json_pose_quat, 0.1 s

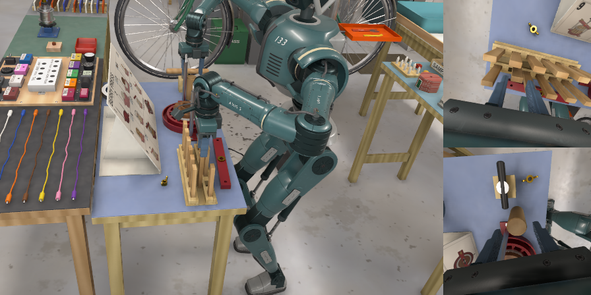R 340 -267 122, 0 0 -100, -99 -16 0, 58. L 391 283 151, 0 0 -100, -1 -100 0, 34. Base. Camera 598 1236 872, -22 -78 -59, -98 20 9
{"right": {"position": [0.340, -0.267, 0.122], "rotation": [0.001, -0.761, 0.648, -0.002], "gripper": 0.058}, "left": {"position": [0.391, 0.283, 0.151], "rotation": [0.002, 1.000, -0.005, 0.002], "gripper": 0.034}, "base": [0.000, 0.000, 0.000]}

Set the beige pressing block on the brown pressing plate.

{"right": {"position": [0.340, -0.267, 0.097], "rotation": [-0.001, -0.760, 0.650, -0.001], "gripper": 0.048}}
